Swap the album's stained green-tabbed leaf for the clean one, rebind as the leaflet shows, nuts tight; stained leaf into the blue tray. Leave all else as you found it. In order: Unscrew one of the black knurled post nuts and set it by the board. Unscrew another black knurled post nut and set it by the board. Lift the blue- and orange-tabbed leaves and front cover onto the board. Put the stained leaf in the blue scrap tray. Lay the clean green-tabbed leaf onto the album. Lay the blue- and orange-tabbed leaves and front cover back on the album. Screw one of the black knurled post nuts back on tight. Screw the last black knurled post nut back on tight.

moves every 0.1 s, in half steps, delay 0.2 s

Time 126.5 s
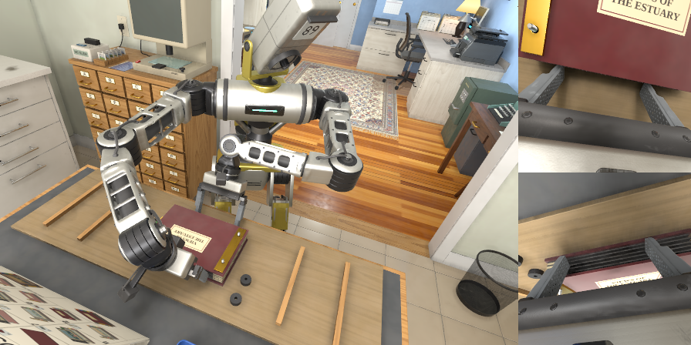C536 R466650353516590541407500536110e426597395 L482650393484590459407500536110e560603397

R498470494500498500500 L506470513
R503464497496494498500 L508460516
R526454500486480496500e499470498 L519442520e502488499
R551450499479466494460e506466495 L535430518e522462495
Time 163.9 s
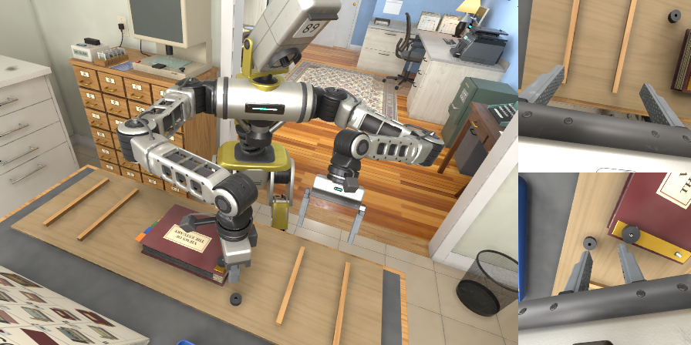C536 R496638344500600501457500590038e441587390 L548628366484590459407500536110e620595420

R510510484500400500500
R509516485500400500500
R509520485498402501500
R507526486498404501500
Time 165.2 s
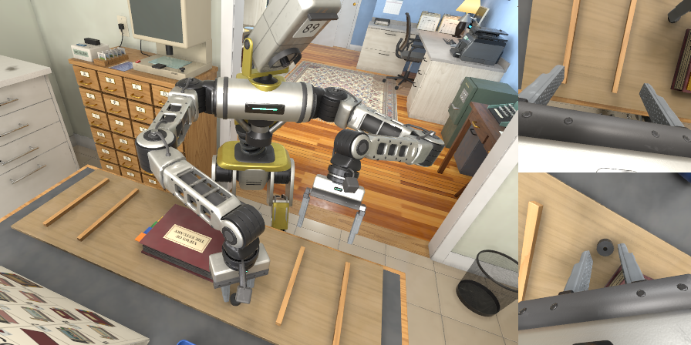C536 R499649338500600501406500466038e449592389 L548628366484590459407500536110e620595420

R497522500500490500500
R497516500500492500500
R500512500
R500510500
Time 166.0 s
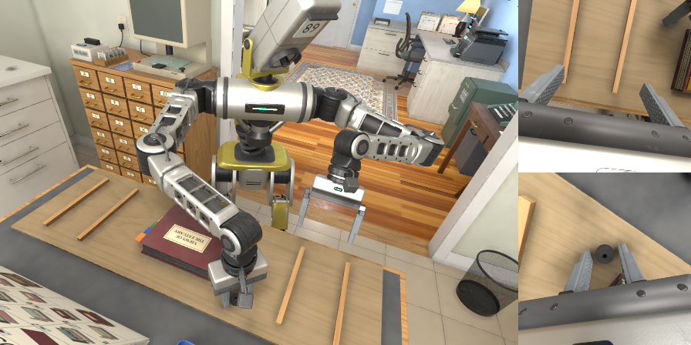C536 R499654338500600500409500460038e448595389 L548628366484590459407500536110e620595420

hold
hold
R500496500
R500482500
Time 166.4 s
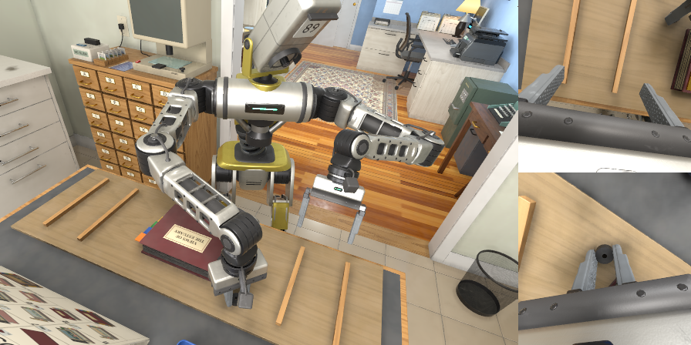C536 R499654338500600500409500460024e448595389 L548628366484590459407500536110e620595420

R500464500
R500440500
R500422503
R500416516500496500500
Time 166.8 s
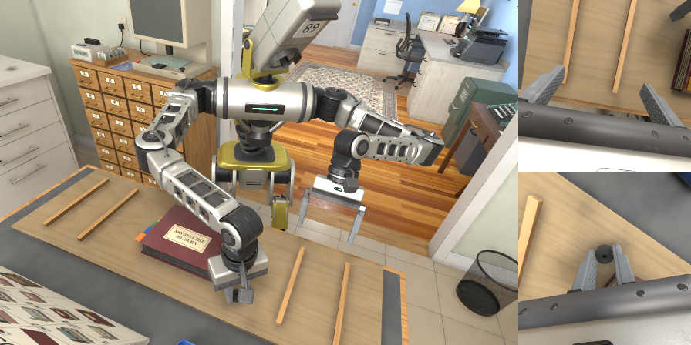C536 R499647338500600500409500460024e448591389 L548628366484590459407500536110e620595420

R501422533500490500500
R499448558500482500500
R498478582500474500500
R497496593501470502500
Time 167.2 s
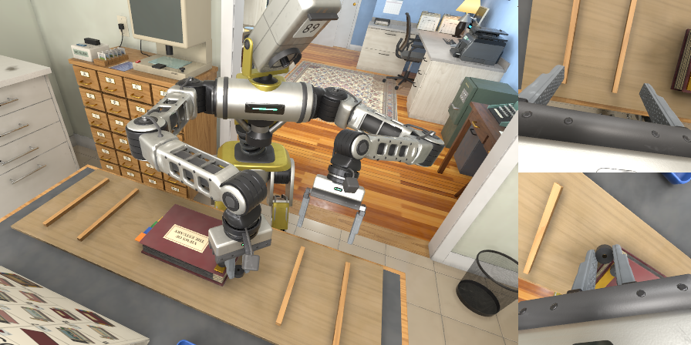C536 R499631345500600499412500453024e442584390 L548628366484590459407500536110e620595420

R498500595503470500500e453496513
R500502591503472500500
R499502584502474499500
R499500565502480499500
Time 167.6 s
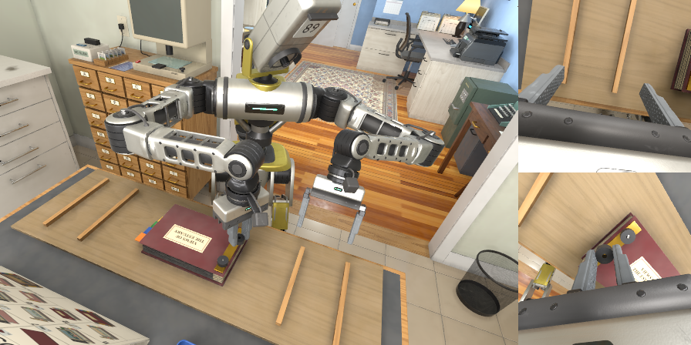C536 R498630365500600499424499435024e432583393 L548628366484590459407500536110e620595420

R499500543503488500500
R501502520501494502500
R501502507
hold
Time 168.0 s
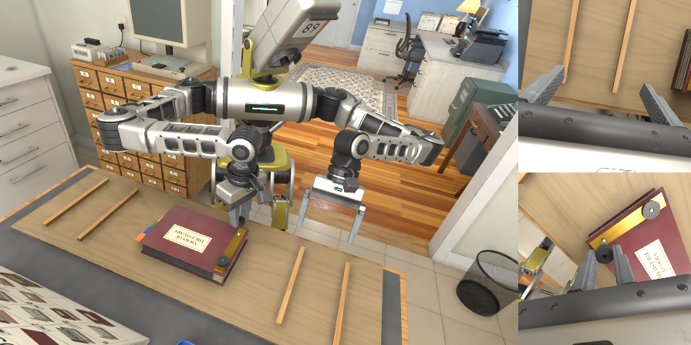C536 R498630375500600500432500427024e428583394 L548628366484590459407500536110e620595420

hold
R502514499502494499500
R502530499500486500500
R500540497500482500500
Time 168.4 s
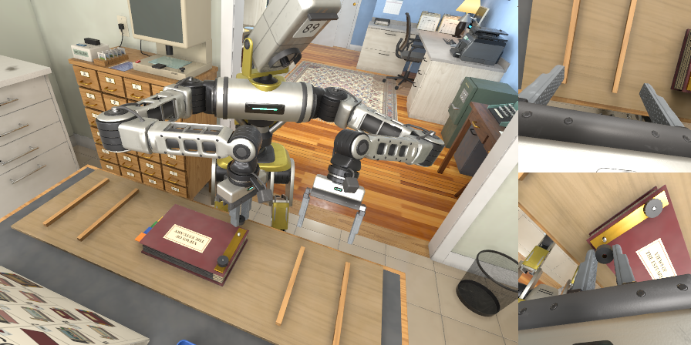C536 R498632375500600500433500426024e428584394 L548628366484590459407500536110e620595420

R502538499500482500500
R500528500500488500500
R500518500
R500512500
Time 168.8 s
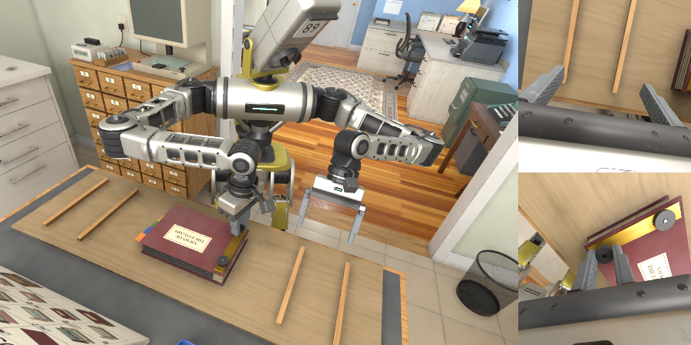C536 R498639375500600500442500418024e428588394 L548628366484590459407500536110e620595420

R500510500
R500508500
R500508500500508500500
R500506500500550500500
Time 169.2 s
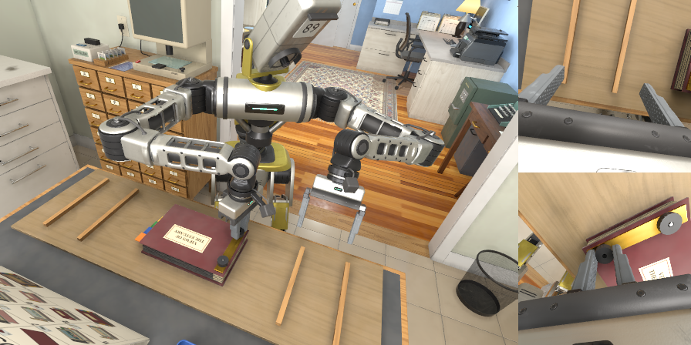C536 R498642375500600500443500418024e428589394 L548628366484590459407500536110e620595420

R500502500500594500500
R500502500500614500500
R500502500500618500500
R502502499500618500500e502496499
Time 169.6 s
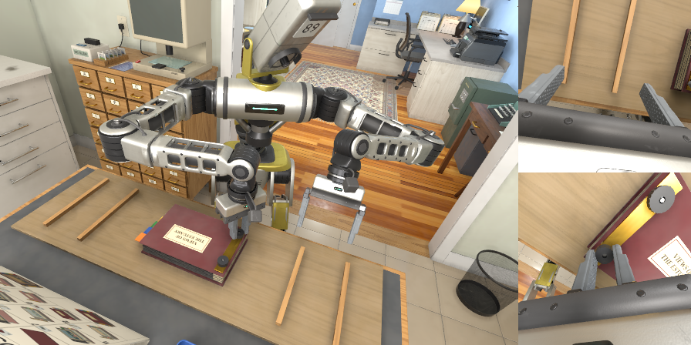C536 R498642375500600500407500463024e428590394 L548628366484590459407500536110e620595420

R502502499500618500500
R502502499499620498500
R500502500499620498500
R500502500500618500500
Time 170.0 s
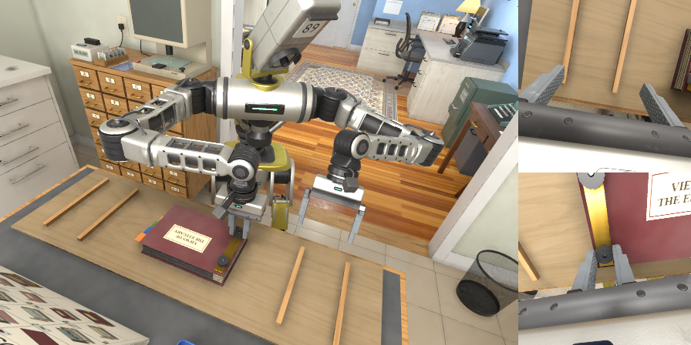C536 R498642375500600500413500549024e428590394 L548628366484590459407500536110e620595420

R500502500500618500500
R502502499500620500500
R500502500500620500500e499494498
R500502500499618498500
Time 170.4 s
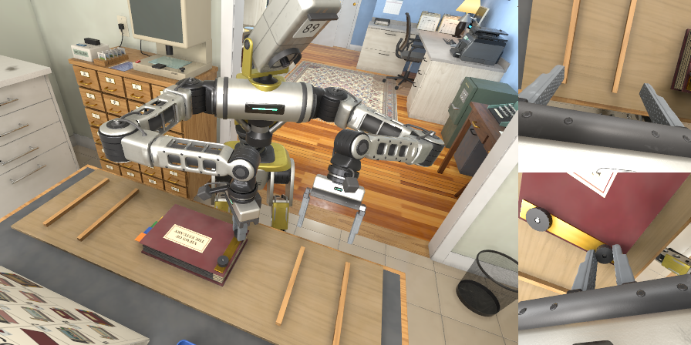C536 R498642375500600500484500599024e428590394 L548628366484590459407500536110e620595420

R500502500500618500500
R500502500500618500500
R500502500500618500500
R500502500500618500500
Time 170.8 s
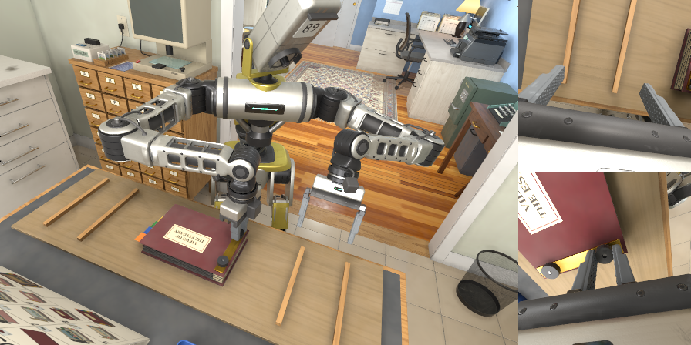C536 R498642375500600500567500574024e428589394 L548628366484590459407500536110e620595420

R500502500500620500500
R500502500500620500500
R500502500500618500500e502496499
R500502500500618500500
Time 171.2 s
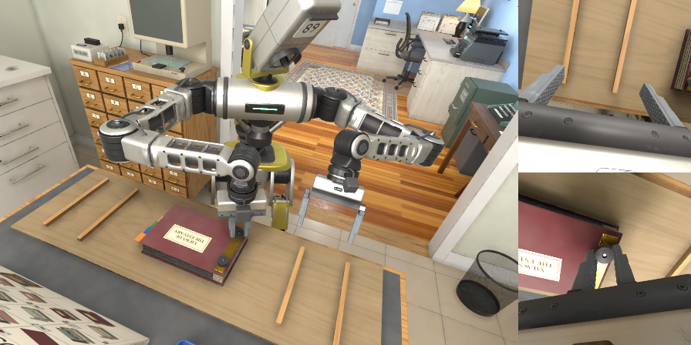C536 R498642375500600500600500494024e428590394 L548628366484590459407500536110e620595420

R500502500500618500500
R500502500500618500500
R500502500500610500500
R500502500500570500500
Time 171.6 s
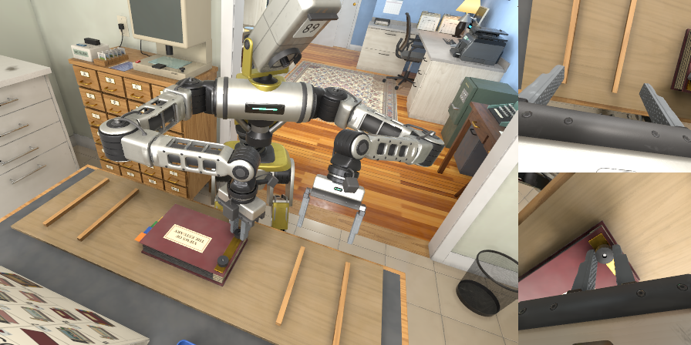C536 R498642375500600500558500419024e428589394 L548628366484590459407500536110e620595420

hold
R500502500500504500500
hold
hold
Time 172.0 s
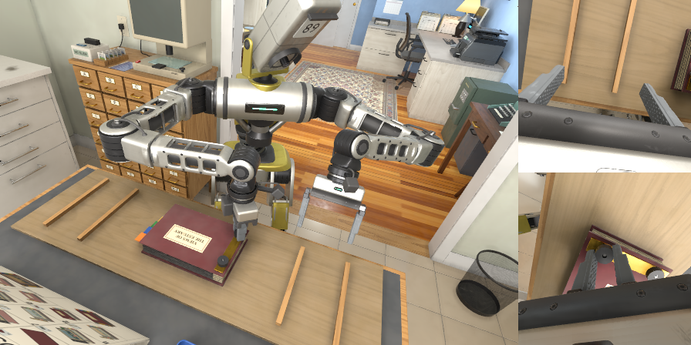C536 R498642375500600500530500405024e428590394 L548628366484590459407500536110e620595420

R500502500500498500511
R500502500500490500500
R500502500500452500500
R500500500500410500500
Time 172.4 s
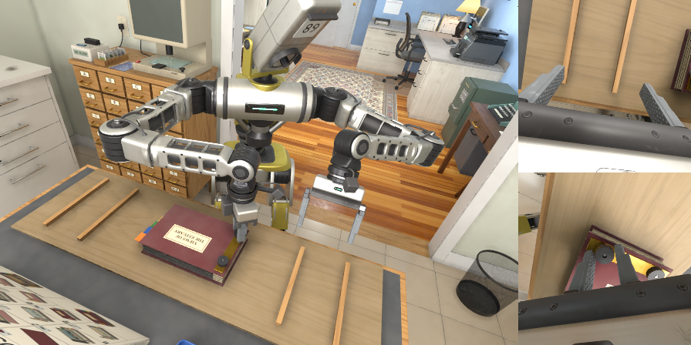C536 R498643375500600500533500406035e428590394 L548628366484590459407500536110e620595420

R500498500500390500500
R502500499500388500500
R502500499500388500500e502494499
R500500500500388500500
